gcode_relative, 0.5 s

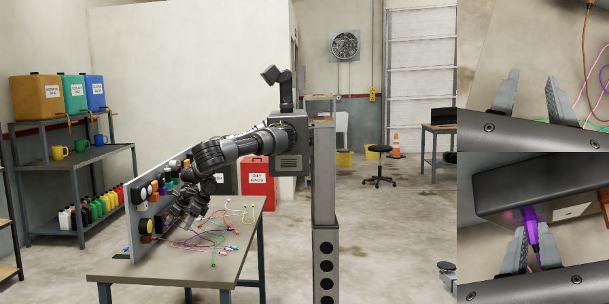R 659 42 896, 60 -4 -80, -6 -100 0, 15. L 478 320 984, 50 0 -87, 0 -100 0, 33. Base. Camera 23 1906 1584, 16 -97 -17, -99 -15 -5

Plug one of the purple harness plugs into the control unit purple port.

T1 G91 G1 X-3.1 Y-0.2 Z2.8 A0.0 B0.0 C0.0 S26.6
